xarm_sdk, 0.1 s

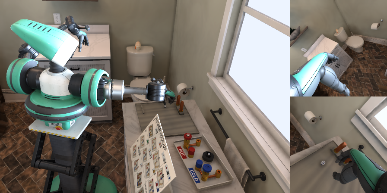R 501 -533 884, -1 -1 -100, 64 -77 0, 29, tips 15 25 124, 24 69 125, 7 69 125, -10 41 66, -21 39 59. L 490 83 1237, 0 0 -100, -100 0 0, 96, tips 15 12 123, 21 -106 124, 4 -106 125, -13 -107 122, -28 -104 102. Base. Camera -918 -646 1884, 81 16 -56, 22 -97 4
right.set_servo_cartesian([500.8, -533.5, 884.1, 179.9, 1.1, 39.8])
right.set_gripper_position(254)
right.move_thumb(14.9, 24.9, 124.2)
right.move_index(24.0, 68.5, 124.9)
right.move_middle(6.7, 68.7, 125.3)
right.move_ring(-9.9, 40.5, 65.7)
right.move_little(-21.1, 39.3, 59.2)
left.set_servo_cartesian([489.7, 82.7, 1237.2, 179.9, -0.1, -89.9])
left.set_gripper_position(850)
left.move_thumb(15.1, 12.0, 123.1)
left.move_index(21.1, -105.7, 124.2)
left.move_middle(4.0, -106.2, 125.3)
left.move_ring(-12.5, -106.9, 121.6)
left.move_little(-28.1, -104.4, 102.2)
base.move(0.0, 0.0, 0.0)

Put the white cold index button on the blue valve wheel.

right.set_servo_cartesian([530.8, -520.4, 861.7, 179.7, 0.7, 47.3])
right.move_thumb(14.8, 25.1, 124.2)
right.move_middle(6.7, 68.7, 125.2)
right.move_ring(-9.9, 40.6, 65.2)
right.move_little(-21.5, 39.7, 59.1)
left.set_servo_cartesian([489.5, 82.6, 1237.2, 179.9, -0.1, -90.0])
